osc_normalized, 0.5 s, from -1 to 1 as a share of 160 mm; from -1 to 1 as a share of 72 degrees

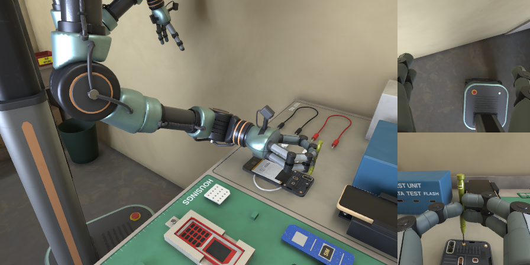R 365 -507 79, 39 -92 -2, -92 -39 2, 0, tips 0 -10 130, 12 6 131, -12 6 131. L 440 242 161, 37 0 -93, 0 -100 0, 126, tips 0 75 145, 12 -74 147, -12 -74 147. Base. Camera -75 -741 398, 47 72 -51, 84 -55 0

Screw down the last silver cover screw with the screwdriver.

[-0.009, -0.005, 0.012, -0.005, -0.002, -0.227, 1.00, 0.000, 0.000, 0.000, 0.000, 0.000, 0.000, 0.000, 0.000, 0.000, 0.002, 0.001, -0.001, 0.000, 0.000, 0.000, -1.00, 0.000, 0.000, 0.000, 0.000, 0.000, 0.000, 0.000, 0.000, 0.000, 0.000, 0.000, 0.000]
